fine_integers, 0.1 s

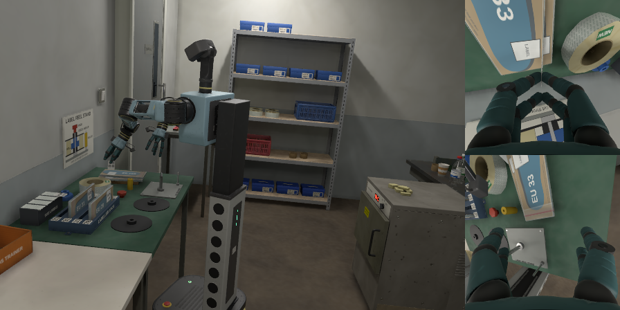R 418 -128 981, 4 46 -89, 21 -87 -44, 112, tips 19 -66 131, 19 66 131, -19 66 131, -19 -66 131. L 581 53 944, 34 42 -84, -42 87 26, 0, tips 19 4 131, 19 -7 131, -19 -6 130, -19 5 130. Base. Camera -783 1649 1533, 36 -90 -25, -92 -39 8
41764,-12824,98091,-26569,-2719,-1177,11170,1866,-6628,13096,1857,6601,13094,-1857,6570,13102,-1857,-6595,13135,58083,5277,94369,-5012,26155,4964,0,1857,398,13123,1857,-712,13116,-1857,-574,12999,-1857,528,13018,0,0,0

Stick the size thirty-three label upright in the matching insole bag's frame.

41767,-12830,98088,-26588,-2722,-1178,11170,1865,-6625,13100,1857,6567,13092,-1857,6538,13098,-1857,-6588,13141,58072,5643,93097,-4922,26162,4839,0,1857,-402,12723,1857,688,12416,-1857,426,12500,-1857,-572,12518,0,3,2
